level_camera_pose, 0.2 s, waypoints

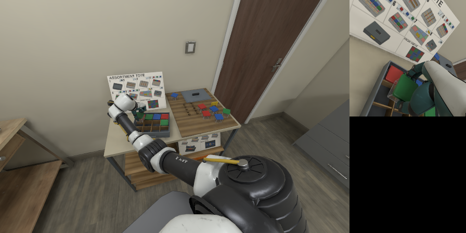R -233 546 571, 6 100 0, 13 0 99, 48, tips 16 15 125, 24 78 126, 6 77 126, -10 41 61, -22 40 55. Base. Head -40 43. Camera 661, 1 69 72, 100 -1 0
R442637393506600500513500599048t500500500i500500500m500500500r500500500l500500500 B500500500 E500500

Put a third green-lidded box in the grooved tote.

R438637392506600500511500599033t499503500i500499500m500499500l501500502
